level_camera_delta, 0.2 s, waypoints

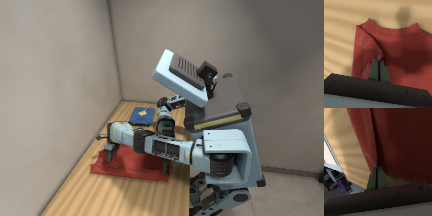R 19 840 637, -8 82 -56, 12 57 82, 2. L -322 840 720, -19 92 -33, 16 36 92, 5. Base. Camera 1650, 0 54 84, 100 -1 0

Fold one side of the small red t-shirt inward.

R500500499501500500523 L500500500500500500526 B499500500
